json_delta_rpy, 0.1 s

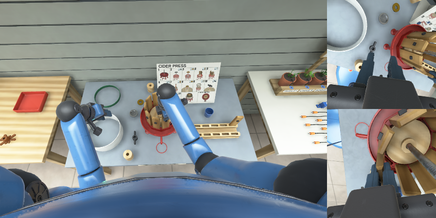R 461 -24 275, 0 0 -100, 95 31 0, 11. L 442 262 349, 37 -22 -90, 28 -90 33, 30. Base. Camera 95 -2 1029, 48 -2 -88, -3 -100 0

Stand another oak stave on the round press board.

{"right": {"position": {"x": -0.3, "y": -0.9, "z": -8.4}, "grip": 0.00}}
